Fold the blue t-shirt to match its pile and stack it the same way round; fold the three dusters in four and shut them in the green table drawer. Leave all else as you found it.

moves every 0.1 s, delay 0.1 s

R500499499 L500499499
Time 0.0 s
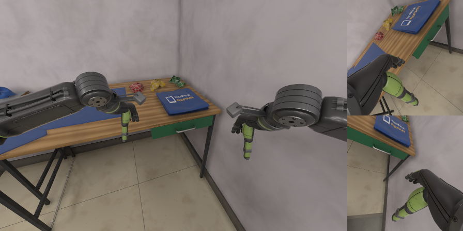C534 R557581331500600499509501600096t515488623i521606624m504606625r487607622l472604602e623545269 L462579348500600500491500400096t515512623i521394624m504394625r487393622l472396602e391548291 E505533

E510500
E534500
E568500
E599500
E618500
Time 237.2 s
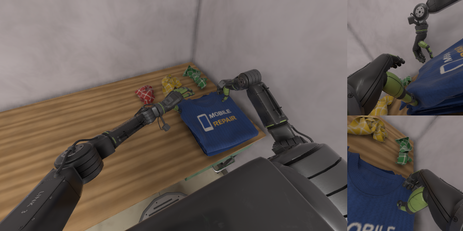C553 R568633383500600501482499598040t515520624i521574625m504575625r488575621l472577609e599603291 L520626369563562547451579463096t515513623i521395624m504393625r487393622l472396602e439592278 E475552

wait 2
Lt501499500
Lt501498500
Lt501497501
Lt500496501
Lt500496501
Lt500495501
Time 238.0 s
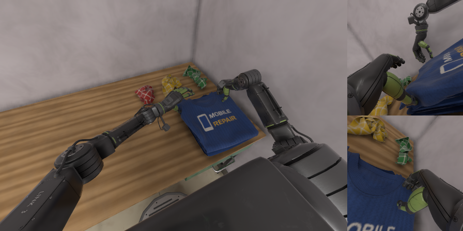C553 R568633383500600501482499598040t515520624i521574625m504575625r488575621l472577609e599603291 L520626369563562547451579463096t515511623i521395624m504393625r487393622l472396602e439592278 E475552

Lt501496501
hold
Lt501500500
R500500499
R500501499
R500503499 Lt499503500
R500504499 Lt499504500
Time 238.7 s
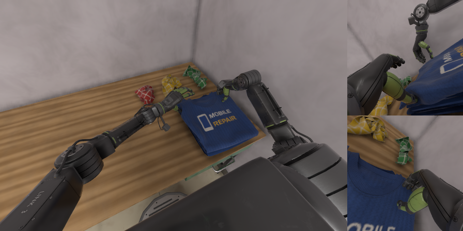C553 R568633383500600501482499598040t515520624i521574625m504575625r488575621l472577609e598604291 L519626369563562547451579463096t516508623i521395624m504393625r487393622l472396602e439592278 E475552

R500504499 Lt499504499
R500504499
R500504499 Lt500502499
R500503499
Lt500502500
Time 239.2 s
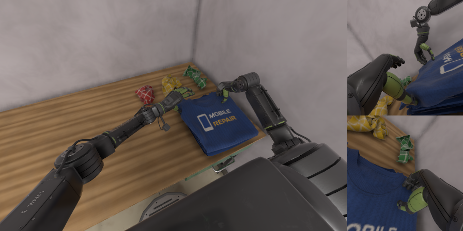C553 R568636383500600501482499598040t515520624i521574625m504575625r488575621l472577609e598604290 L520626369563562547451579463096t515512623i521395624m504393625r487393622l472396602e439592278 E475552

R499499499
hold
Lt501499499
Lt501499500
hold
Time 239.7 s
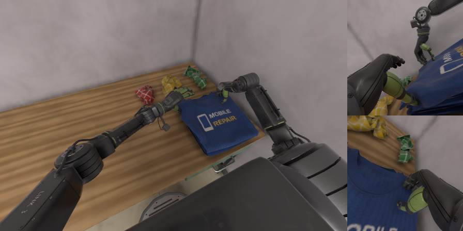C553 R568637384500600501482499598040t515520624i521574625m504575625r488575621l472577609e598605290 L519626369563562547451579463096t515513622i521395624m504393625r487393622l472396602e439592278 E475552

R498498498 Lt500499500
R496498497 Lt500497501
R495499497 Lt500496501
R494499497 Lt501496501
R494499497 Lt501496501
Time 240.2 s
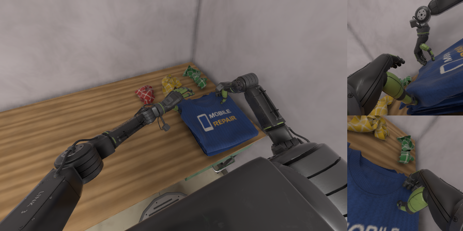C553 R567637383500600501483499598040t515520624i521574625m504575625r488575621l472577609e598605290 L520626369563562547451579463096t515510623i521395624m504393625r487393622l472396602e439592278 E475552

R494498497
R494498497
R494498497
R494498496 Lt500500499
R495499497
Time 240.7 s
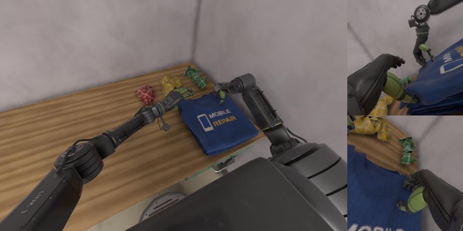C553 R564637382500600501482499598040t515520624i521574625m504575625r488575621l472577609e597606290 L519626369563562547451579463096t516508624i521395624m504393625r487393622l472396602e439592278 E475552

R496499497
Lt500500501
Lt500503500
Lt500504500
hold
Lt500503499
hold
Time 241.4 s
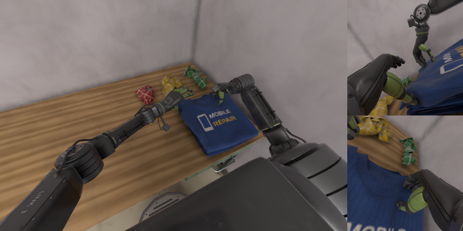C553 R563637381500600501482499598040t515520624i521574625m504575625r488575621l472577609e596606290 L520626369563562547451579463096t515512623i521395624m504393625r487393622l472396602e439592278 E475552

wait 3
Lt500499500
Lt500498500
Lt500497501
Lt500497501
Lt501496501
Lt501496501
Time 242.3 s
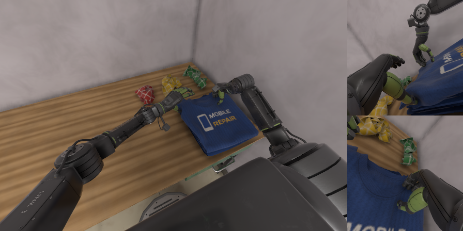C553 R563637381500600501482499598040t515520624i521574625m504575625r488575621l472577609e596606290 L520626369563562547451579463096t515509623i521395624m504393625r487393622l472396602e439592278 E475552

hold
Lt500499500
Lt500501499
hold
Lt500501500
Lt500503500
Lt500504500
hold
Lt500502500
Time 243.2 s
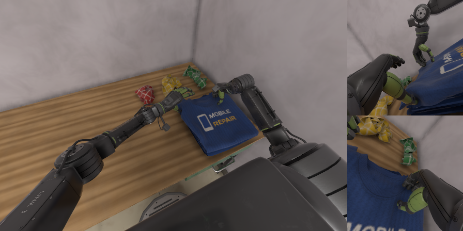C553 R563637381500600501482499598040t515520624i521574625m504575625r488575621l472577609e596606290 L520626369563562547451579463096t515512623i521395624m504393625r487393622l472396602e439592278 E475552

hold
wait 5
R501497499
R502495499
R505493499
R506492499
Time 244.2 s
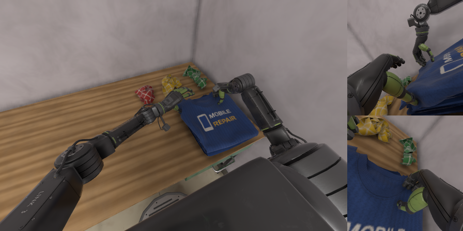C553 R563636381500600501482499598040t515520624i521574625m504575625r488575621l472577609e597606290 L520626369563562547451579463096t515512623i521395624m504393625r487393622l472396602e439592278 E475552

R508494500 Lt500501499
R509497501
R510498502
R511498503
R510499503 Lt500499500
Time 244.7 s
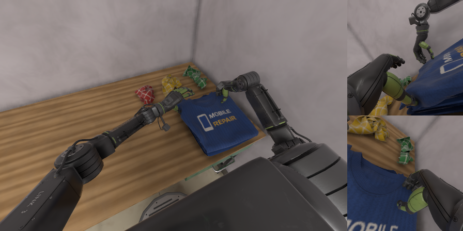C553 R568634382500600501482499598040t515520624i521574625m504575625r488575621l472577609e599604290 L519626369563562547451579463096t515513622i521395624m504393625r487393622l472396602e439592278 E475552

R507499502
R504501501 Lt500497501
R501503500 Lt500497501
R499505499 Lt501496501
R499505498 Lt501496501
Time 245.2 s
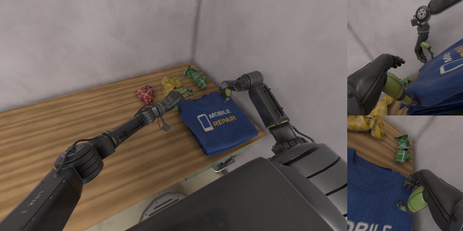C553 R571635384499600501482499598040t515520624i521574625m504575625r488575621l472577609e599603290 L519626369563562547451579463096t515511623i521395624m504393625r487393622l472396602e438592278 E475552

R500503498 Lt501496501
hold
Lt501500500
Lt500501499
hold
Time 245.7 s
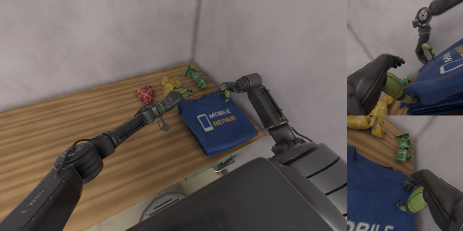C553 R571637384500600501482499598040t515520624i521574625m504575625r488575621l472577609e599604289 L519626369563562547451579463096t516507624i521395624m504393625r487393622l472396602e439592278 E475552

Lt499504500
hold
Lt500503500
hold
Lt500502499
hold
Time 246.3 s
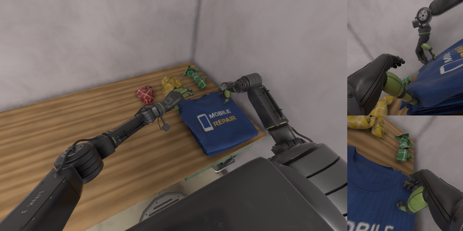C553 R571637384500600501483499598040t515520624i521574625m504575625r488575621l472577609e599604289 L520626369563562547451579463096t515511623i521395624m504393625r487393622l472396602e439592278 E475552

R500499499
R500501499
R499502499 Lt501501500
R499503499
R500503499
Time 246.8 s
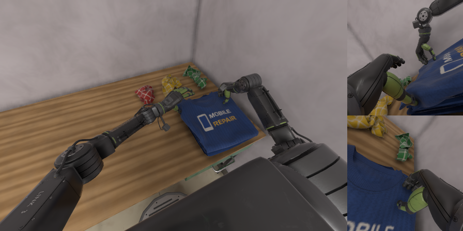C553 R571638384500600501482499598040t515520624i521574625m504575625r488575621l472577609e599604289 L520626369563562547451579463096t515513623i521395624m504393625r487393622l472396602e439592278 E475552

R500498499t500499501
Lt500499500
Rt499499501
hold
R499499498
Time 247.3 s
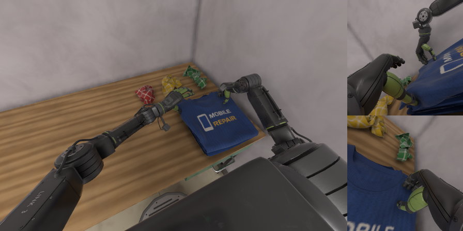C553 R571638384500600501483499598040t515519625i521574625m504575625r488575621l472577609e599604289 L520626369563562547451579463096t515513623i521395624m504393625r487393622l472396602e439592278 E475552

Lt501498500
Rt499499499
Lt501498500
Lt500497500
Lt500497501
Rt500499500
hold
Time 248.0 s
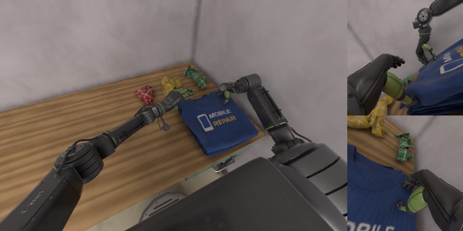C553 R571638384500600501483499598040t515519624i521574625m504575625r488575621l472577609e599604289 L520626369563562547451579463096t516509623i521395624m504393625r487393622l472396602e439592278 E475552

R500499499
hold
R499499498t500499501
R498499498
R496499498
R494499497
R493499496
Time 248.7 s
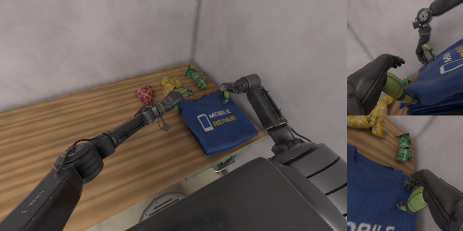C553 R570638384500600501483499598040t514519625i521574625m504575625r488575621l472577609e598605289 L520626369563562547451579463096t516508623i521395624m504393625r487393622l472396602e439592278 E475552

R494499496
R494499497499500499500
R494499497
R493499497500500500500
R493499497t502500500
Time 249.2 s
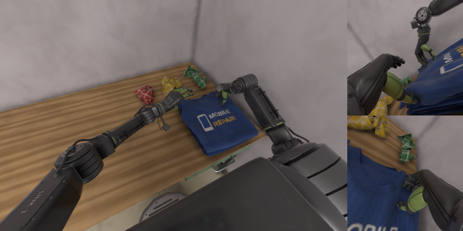C553 R567638382501600499482501598041t514519625i521574625m504575625r488575621l472577609e598605290 L519626369563562547451579463096t516508623i521395624m504393625r487393622l472396602e439592278 E475552

R493499496t502500499
R494499496
R494499497
R495499498
hold
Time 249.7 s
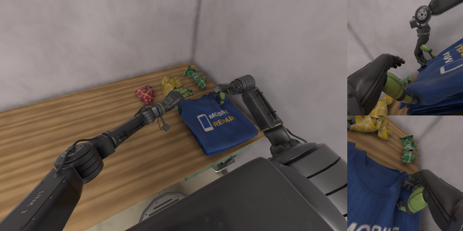C553 R564638381500600500482500598040t515519624i521574625m504575625r488575621l472577609e597606289 L519626369563562547451579463096t516508623i521395624m504393625r487393622l472396602e439592278 E475552

hold
Rt501500501
hold
hold
hold
hold
hold
hold
hold
R499499498
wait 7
Rt501500499
hold
hold
Rt500499500
hold
hold
hold
Rt501500501
hold
hold
hold
